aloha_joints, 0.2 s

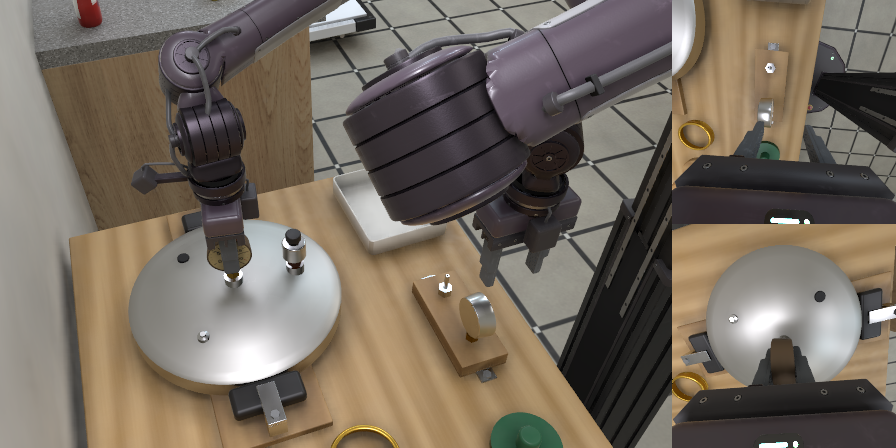R joints 51 -3 -53 38 -72 -51 103, 532 4 116, 0 0 -100, 10 -99 0, 23. L joints 73 18 -128 128 -63 -39 121, 173 89 152, 0 0 -100, -97 -26 0, 56. Torso joints 946. Base. Camera 437 628 779, -6 -71 -70, -100 8 0
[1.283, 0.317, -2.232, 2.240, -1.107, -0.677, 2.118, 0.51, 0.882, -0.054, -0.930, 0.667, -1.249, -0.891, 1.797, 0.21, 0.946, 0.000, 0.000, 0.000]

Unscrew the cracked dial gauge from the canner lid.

[1.283, 0.316, -2.232, 2.240, -1.107, -0.676, 2.119, 0.51, 0.918, -0.038, -1.040, 0.681, -1.261, -0.796, 1.426, 0.00, 0.945, 0.000, 0.000, 0.000]
